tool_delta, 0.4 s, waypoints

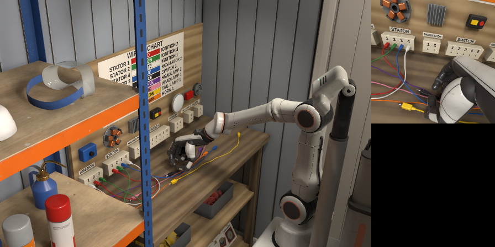R -29 985 1542, -31 91 -28, -66 1 75, 5, tips 24 48 154, 25 86 156, 9 62 105, -14 57 94, -30 56 84. Base. Camera 1011, 0 45 89, 100 -1 0

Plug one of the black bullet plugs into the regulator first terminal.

R503502502501500498499t500500500i500500500m500500500r500500500l500500500 B500500500
